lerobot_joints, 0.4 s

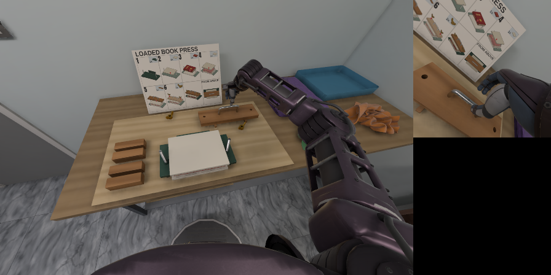R joints 76 31 -70 75 -124 67 -148, 652 -122 125, 0 0 -100, 98 18 0, 31, tips 13 17 104, 20 61 105, 5 61 105, -8 34 56, -18 33 50. Torso joints 637. Base. Camera 126 -3 530, 61 -1 -80, -2 -100 0
{"j1.pos": 76.3, "j2.pos": 31.1, "j3.pos": -70.3, "j4.pos": 74.8, "j5.pos": -123.9, "j6.pos": 66.7, "j7.pos": -147.5, "grip.pos": 39, "thumb_x.pos": 12.8, "thumb_y.pos": 17.5, "thumb_z.pos": 104.5, "index_x.pos": 19.8, "index_y.pos": 61.2, "index_z.pos": 105.2, "middle_x.pos": 5.1, "middle_y.pos": 61.4, "middle_z.pos": 105.2, "ring_x.pos": -8.2, "ring_y.pos": 33.7, "ring_z.pos": 56.0, "little_x.pos": -18.2, "little_y.pos": 32.9, "little_z.pos": 49.9, "t1.pos": 636.7, "forward.pos": 0.0, "left.pos": 0.0, "turn_left.pos": 0.0}

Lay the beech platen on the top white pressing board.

{"j1.pos": 73.0, "j2.pos": 30.8, "j3.pos": -71.5, "j4.pos": 73.5, "j5.pos": -126.0, "j6.pos": 62.8, "j7.pos": -146.9, "grip.pos": 22, "thumb_x.pos": 12.8, "thumb_y.pos": 24.3, "thumb_z.pos": 104.5, "index_x.pos": 19.8, "index_y.pos": 55.5, "index_z.pos": 105.2, "middle_x.pos": 5.1, "middle_y.pos": 53.4, "middle_z.pos": 105.2, "ring_x.pos": -8.2, "ring_y.pos": 33.7, "ring_z.pos": 56.1, "little_x.pos": -18.2, "little_y.pos": 33.1, "little_z.pos": 49.4, "t1.pos": 636.7, "forward.pos": 0.0, "left.pos": 0.1, "turn_left.pos": 0.0}
